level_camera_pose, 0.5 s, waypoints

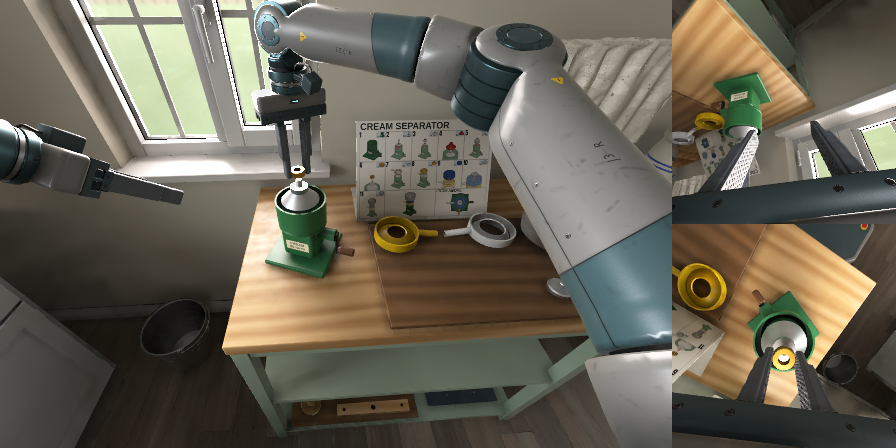R -86 318 538, 0 100 -1, -89 0 -45, 33. L -312 274 394, 29 71 64, -91 0 41, 80. Base. Camera 580, 0 67 75, 100 0 0
R479579384500600499411500455033 L422569349529571564409500541080 B500500500

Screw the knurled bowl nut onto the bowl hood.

R479582384500600499411500455000
